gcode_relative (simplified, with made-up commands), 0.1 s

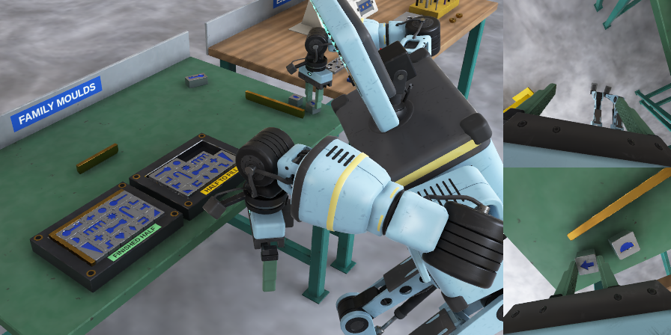R 153 -636 37, 0 1 -100, 47 -88 0, 35. L 443 315 275, 0 0 -100, 0 -100 0, 110. Base. Camera 552 1070 997, -9 -81 -57, -99 12 0

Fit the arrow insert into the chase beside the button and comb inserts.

T1 G91 G1 X1.3 Y0.8 Z12.5 A0.0 B0.0 C1.5 S0.4
